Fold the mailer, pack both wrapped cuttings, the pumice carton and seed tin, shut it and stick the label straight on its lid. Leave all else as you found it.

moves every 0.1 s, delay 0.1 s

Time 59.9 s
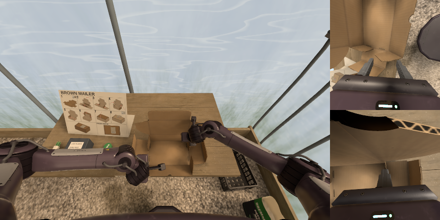C549 R536683352499592538600500503000e597602279 L476678314499591542502542409066e400590286 E500549

L499506515494502500500e505497507
L500502515494501500500
L500500516494500500500
L499502519494500500500
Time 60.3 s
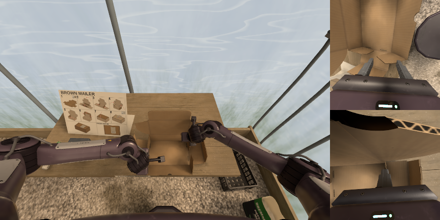C549 R535683352499592538600500503000e597602279 L475679321500594533501533406066e403589289 E500549

L499505522494500500500
L498508524493499501500
L498512524491499501500
L498515523489500500500
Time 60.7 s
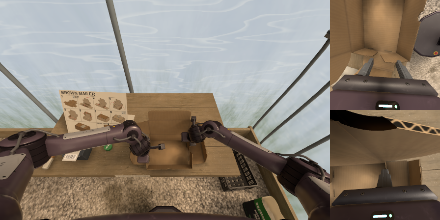C549 R535683353499592538600500503000e596603279 L475679332500598518501518402065e408589294 E500549

L498518519488500500500
L498519516489500501500
L498518513490500501500
L498516509492500500500
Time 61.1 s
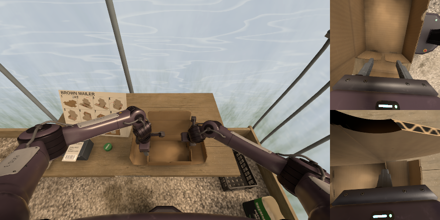C549 R535683352499593538600500503000e596603279 L475683340500600500501500400065e418588299 E500549

L498512503496500500500
hold
hold
R501500498
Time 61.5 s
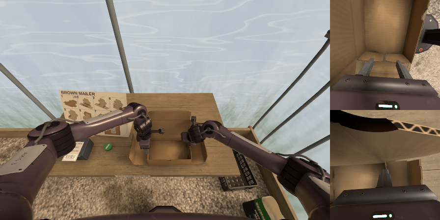C549 R535683353499592538600500503000e597603279 L475683340500600498501498400065e420588301 E500549

R503489496499500502500e507495499 L498510500
R516476492497499510500
R530466490495498518540
R540470486493498522540
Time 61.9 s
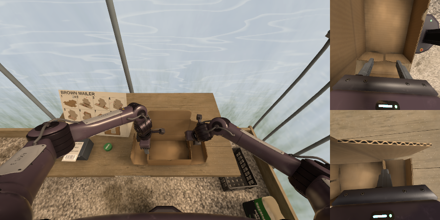C549 R543674349485593534599514504000e607597273 L476683340500600499501499400065e420588300 E500549

R543477484493497523540
R545489483493497523540
R543503483493497523538
R533520489494498523500
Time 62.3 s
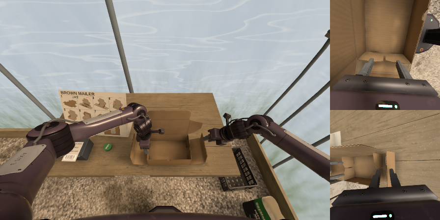C549 R561669342453585523588548505040e620587260 L475683340500600499501499400065e419588300 E500549

R521533495494498522500
R505531500493497522500
R494520503494498521500
R494509503497499512500
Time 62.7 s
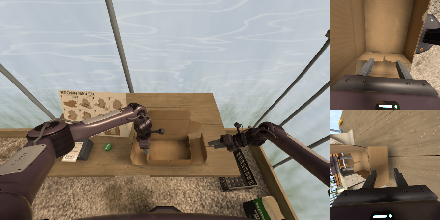C549 R565681341426566514567575502050e612594268 L475683340500600499501499400065e419588300 E500549

R498503500499500503500
hold
hold
R500500501
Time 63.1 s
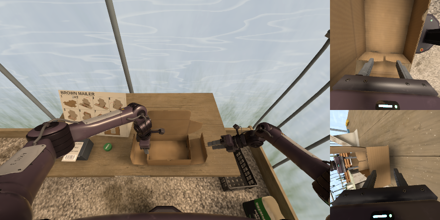C549 R565682341424564513564577501050e611595270 L475683340500600499501499400065e419588300 E500549

hold
R491506500
R477518499
R474525499
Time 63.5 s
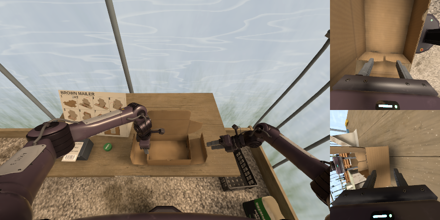C549 R559687341424564513564577501050e608597270 L475683340500600499501499400065e419588300 E500549

R484524500
R488517500
R482508500500501500500
R480498500
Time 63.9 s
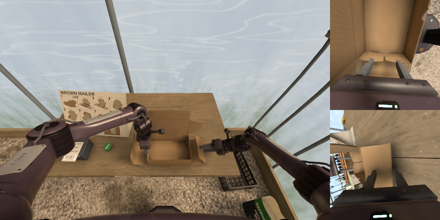C549 R554693340424563514564577501050e603601272 L475683340500600499501499400065e419588300 E500549

R483489500
R484483500500499494500
R480479500500499485500e515491490
R477479500500500482500
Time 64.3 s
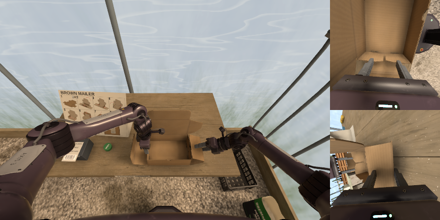C549 R545685340434574513575567501050e607600268 L475683340500600499501499400065e419588300 E500549

R476484500500501484500
R475490500500500486500
R475495500500500487500 L498510499
R479500500501500486500
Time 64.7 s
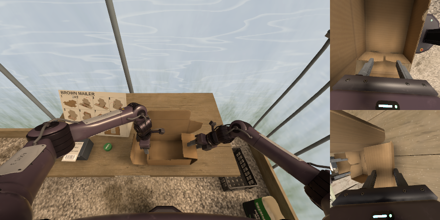C549 R536681340450585514586551500050e607599270 L475683340500600499501499400065e419588300 E500549

R486505500503501484500
R492511500504502482500
R496516500504501482500
R498518500504501483500
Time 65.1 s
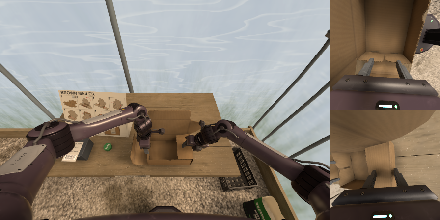C549 R532685340474595520596526501050e601602274 L475683340500600499501499400065e420588300 E500549

R499519500504501483500
R501518500503501486497
R505517500502500490500
R508514500501500492500
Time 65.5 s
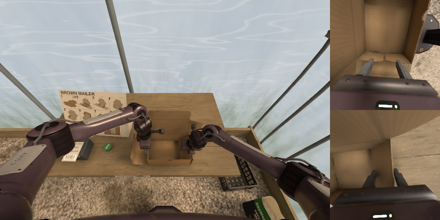C549 R533692340494597525600506501050e596605277 L476683340501600499501499400065e420588300 E500549

R508510500501500494500
R507508500501500496500
R507508500501500498497
R507509500
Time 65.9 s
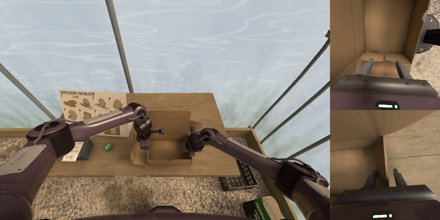C549 R536696340499596527600500501045e595605277 L476683340501600499501499400065e420588300 E500549

R506509500499500500497
R504508500
R503506500500500499497
hold
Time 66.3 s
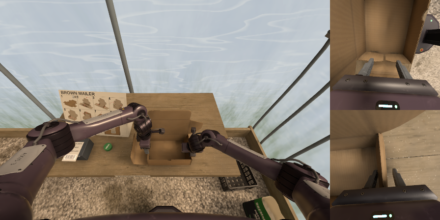C549 R536698341499596526600501501040e595606277 L476683340501600499501499400065e420588300 E500549

R503502499500500499497
hold
R503501499499500499497
Re499498504
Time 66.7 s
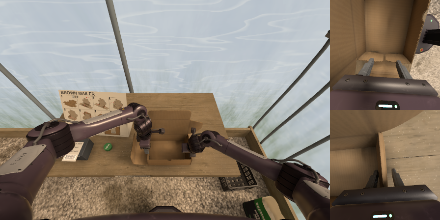C549 R536698340499597526600501501036e595606276 L476683340501600499501499400065e420588300 E500549

R503501500500500499497
hold
R504501500499500499497
hold
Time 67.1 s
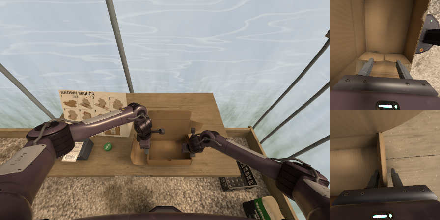C549 R536698340499597526600501501032e595605277 L476683340501600499501499400065e420588300 E500549

R504500500500500499497
hold
R504501499500501499497
hold
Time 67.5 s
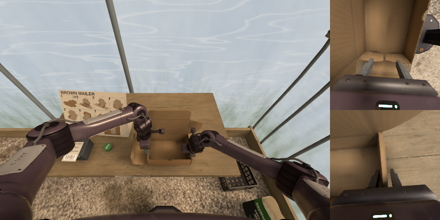C549 R536698340499596526600501501028e595605277 L476683340501600499501499400065e420588300 E500549

R503500499499500499497
hold
R503500499500500499497
hold
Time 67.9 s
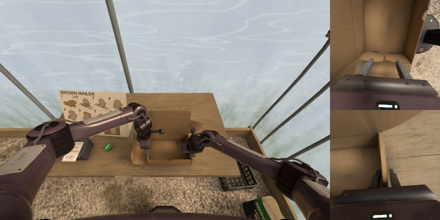C549 R536698340499596527600501500024e595605277 L476683340501600499501499400065e420588300 E500549

R504501500499500499497
hold
R504500500500500499497
hold
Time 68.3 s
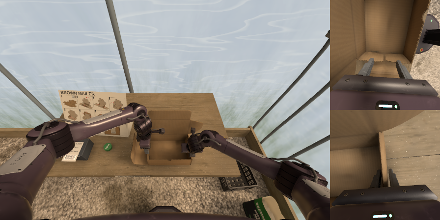C549 R536699340499597526600501501020e595605277 L476683340501600499501499400065e420588300 E500549

R504500499500500499497
hold
R504501499499500499497
hold
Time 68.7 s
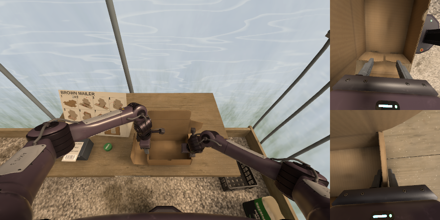C549 R536699340499597526600501501016e595605277 L476683340501600499501499400065e420588300 E500549

R504500500500500499497
hold
R504500500500500499497
hold
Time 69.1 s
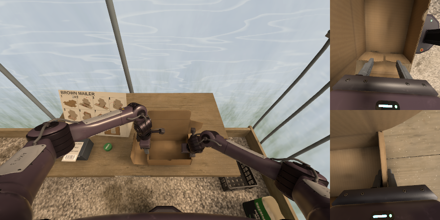C549 R536699340499596527600500501012e595605277 L476683340501600499501499400065e420588300 E500549

R503500500499500499497
hold
hold
R502503500500500500497
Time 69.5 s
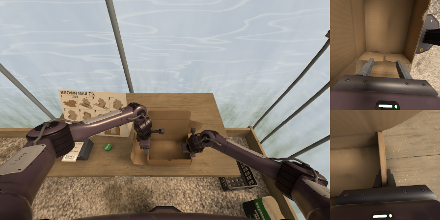C549 R536699340500597526600500501011e594605277 L475683340501600499501499400065e420588300 E500549

R502507500
R501510500
R502515499
R501517499
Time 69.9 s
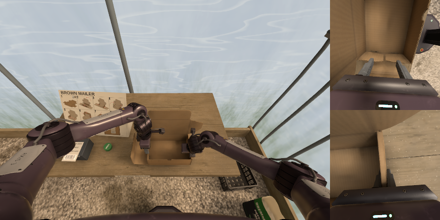C549 R536700341500596527600500501009e594606278 L476683341501600499501499400065e420588301 E500549

R501520499
R501520499
R501519499
R501515499
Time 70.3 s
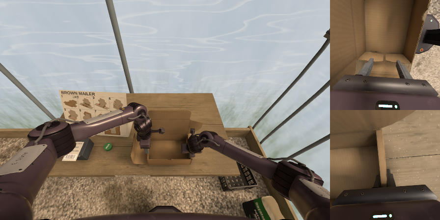C549 R536701342500597526600500501009e593606279 L476683342501600499501499400065e420588302 E500549

R501509500
R501507500
R501506500
hold
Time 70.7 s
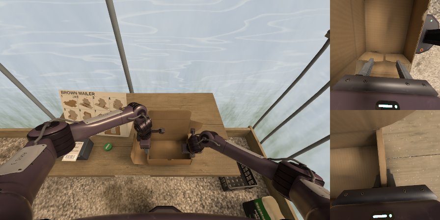C549 R537701341500597525600500501009e593606278 L476683341501600499500499400065e420588301 E500549

hold
L496499498
L494489497498500500485
L487482495494500495500
L479480490490501490500e474484496
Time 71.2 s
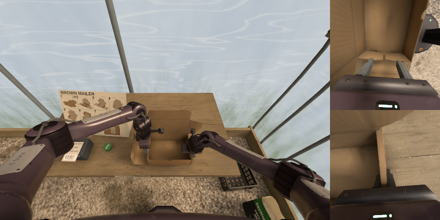C549 R536701340500597525600500501009e593606276 L473679339504600495500495400066e416586299 E500549

L473480487487506489500e476476500
L472481487485510490500e486475504
L472482488484507492500e494477506
L471484489483500494500e498479507
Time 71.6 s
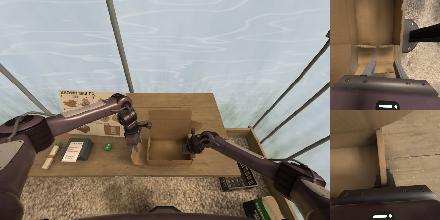C549 R537701340500597525600500501009e594606276 L462671334516596476489477403050e408576299 E500549

L471491491483487495500e498486505
L473500494483476496500e498490502
L481507498486473497500e500496502
L491511503490473497500e498505497
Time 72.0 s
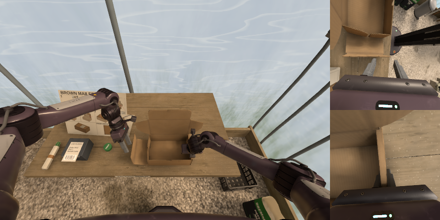C549 R537701340500597525600500501009e594606276 L449670331534584458513452413050e406571300 E500549

L496514504491472497500e496513493
L497514504491471498500
L498514505492470497500
L499515506493467496500
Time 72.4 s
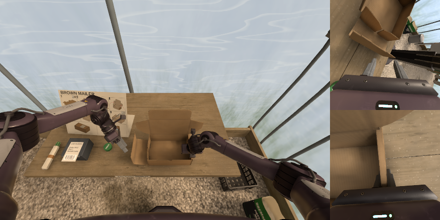C549 R537701340500597525600500501009e594606276 L448675333552578465542441431050e402578295 E500549

L498515507493466495500
L498514508493466495500
L500510507493468494500
L501507507494470494500
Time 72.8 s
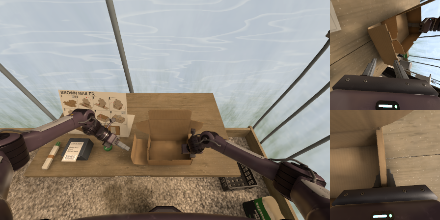C549 R537701340500597525600500501009e594606276 L447682337571569492565430471050e394587281 E500549

L501505507495471494500
L501504506495473494500
L501502503497484496500
L501501501
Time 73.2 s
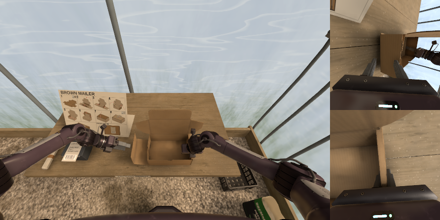C549 R537701340500597525600500501009e594606277 L447684339576564513565424499050e389592269 E500549

L501500501500499500500
hold
hold
hold
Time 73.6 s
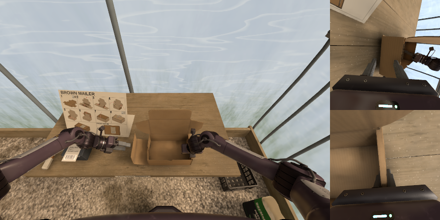C549 R537701340500597525600500501009e594606277 L446684339576564515564423501050e389592269 E500549

hold
L502499499
hold
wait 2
L516511501
